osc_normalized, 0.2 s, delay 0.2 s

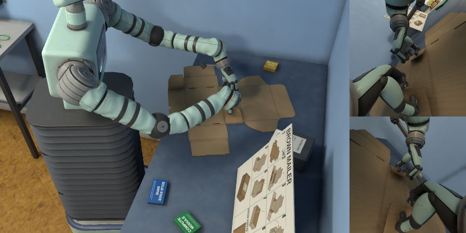R 599 20 24, 8 14 -99, 48 86 16, 7, tips 13 13 91, 17 28 64, 5 37 62. L 593 114 23, 9 -13 -99, -57 81 -16, 7, tips 13 -13 90, 16 -28 64, 5 -37 62. Base. Camera 413 -1186 1173, -4 71 -70, 100 1 -4

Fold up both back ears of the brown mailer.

[0.005, -0.073, 0.115, -0.093, 0.053, 0.000, 0.82, 0.000, 0.000, 0.000, 0.000, 0.000, 0.000, 0.000, 0.000, 0.000, -0.006, 0.070, 0.116, 0.076, 0.061, -0.001, 0.82, 0.000, 0.000, 0.000, 0.000, 0.000, 0.000, 0.000, 0.000, 0.000, 0.000, 0.000, 0.000]
